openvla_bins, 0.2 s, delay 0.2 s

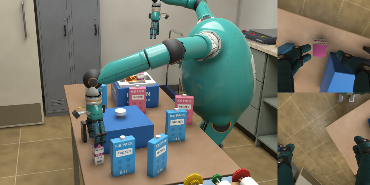R 107 -372 2199, -1 94 35, -24 33 -91, 126, tips 0 -75 146, 12 74 147, -12 74 147. L -164 173 1286, -2 94 35, -49 -31 81, 55, tips 0 37 145, 12 -35 146, -12 -36 147. Base. Camera 1504, 1 -94 -34

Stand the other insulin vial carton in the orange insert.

128 128 128 128 128 128 255 128 128 128 128 128 128 128 128 128 133 133 127 128 130 129 97 128 124 128 128 132 128 128 132 128 128 128 128
